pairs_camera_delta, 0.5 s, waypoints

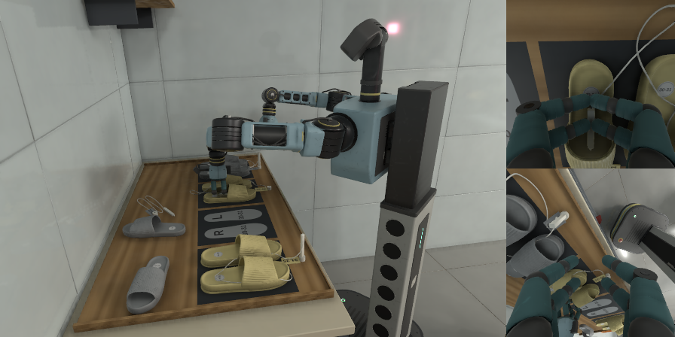R 62 -103 1499, -6 99 13, 93 10 -35, 31, tips 18 -24 131, 19 23 131, -19 23 131, -19 -23 131. L -133 106 1312, 1 93 36, -13 -36 92, 0, tips 19 6 109, 19 -7 109, -19 -8 110, -19 9 110. Base. Camera 599, -3 -93 -37

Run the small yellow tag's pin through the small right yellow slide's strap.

R: position x=+0 y=+0 z=+0 grip=-10 thumb thumb_x=+0 thumb_y=+3 thumb_z=+0 index index_x=+0 index_y=-3 index_z=+0 middle middle_x=+0 middle_y=-2 middle_z=-1 ring ring_x=+0 ring_y=+2 ring_z=-1 | L: position x=+0 y=+0 z=+0 grip=+14 thumb thumb_x=+0 thumb_y=+11 thumb_z=+0 index index_x=+0 index_y=-9 index_z=+0 middle middle_x=+0 middle_y=-8 middle_z=-1 ring ring_x=+0 ring_y=+7 ring_z=-1 | base forward=+0 left=+0 turn_left=+0.0
